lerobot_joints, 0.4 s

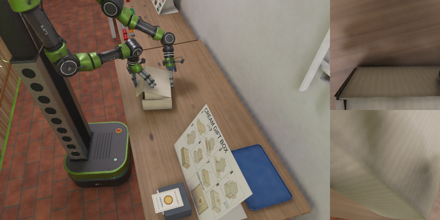R joints -33 0 85 12 -90 69, 429 -39 114, 37 -27 -89, 72 -52 46, 126, tips 0 -75 145, 12 74 147, -12 74 147. L joints -9 30 32 46 -61 66, 599 71 62, 13 -1 -99, -11 -99 0, 126, tips 0 75 146, 12 -75 146, -12 -75 146. Torso joints 826. Base. Camera 549 -1087 1052, -1 67 -74, 100 -4 -4
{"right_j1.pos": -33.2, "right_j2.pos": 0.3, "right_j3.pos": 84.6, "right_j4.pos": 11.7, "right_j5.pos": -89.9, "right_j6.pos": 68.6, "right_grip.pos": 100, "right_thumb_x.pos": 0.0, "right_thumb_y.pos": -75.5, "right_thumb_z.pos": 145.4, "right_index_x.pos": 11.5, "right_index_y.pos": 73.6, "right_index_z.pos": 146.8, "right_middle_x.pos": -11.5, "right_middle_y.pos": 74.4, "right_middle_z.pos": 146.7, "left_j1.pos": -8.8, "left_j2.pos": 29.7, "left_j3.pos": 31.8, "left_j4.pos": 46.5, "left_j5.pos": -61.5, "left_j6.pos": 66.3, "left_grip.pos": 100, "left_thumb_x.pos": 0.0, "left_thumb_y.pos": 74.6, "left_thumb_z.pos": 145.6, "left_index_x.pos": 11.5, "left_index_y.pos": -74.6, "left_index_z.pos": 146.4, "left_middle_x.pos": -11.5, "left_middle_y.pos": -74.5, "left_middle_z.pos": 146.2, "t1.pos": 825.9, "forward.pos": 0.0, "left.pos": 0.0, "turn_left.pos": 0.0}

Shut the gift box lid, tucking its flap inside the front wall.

{"right_j1.pos": -28.0, "right_j2.pos": 5.2, "right_j3.pos": 82.4, "right_j4.pos": 15.0, "right_j5.pos": -94.9, "right_j6.pos": 64.7, "right_grip.pos": 92, "right_thumb_x.pos": 0.0, "right_thumb_y.pos": -69.1, "right_thumb_z.pos": 147.9, "right_index_x.pos": 11.5, "right_index_y.pos": 73.9, "right_index_z.pos": 146.2, "right_middle_x.pos": -11.5, "right_middle_y.pos": 74.4, "right_middle_z.pos": 146.7, "left_j1.pos": -8.9, "left_j2.pos": 29.3, "left_j3.pos": 32.3, "left_j4.pos": 46.4, "left_j5.pos": -62.0, "left_j6.pos": 65.9, "left_grip.pos": 100, "left_thumb_x.pos": 0.0, "left_thumb_y.pos": 75.4, "left_thumb_z.pos": 145.3, "left_index_x.pos": 11.5, "left_index_y.pos": -74.5, "left_index_z.pos": 146.4, "left_middle_x.pos": -11.5, "left_middle_y.pos": -74.5, "left_middle_z.pos": 146.2, "t1.pos": 825.9, "forward.pos": 0.1, "left.pos": -0.2, "turn_left.pos": 0.0}
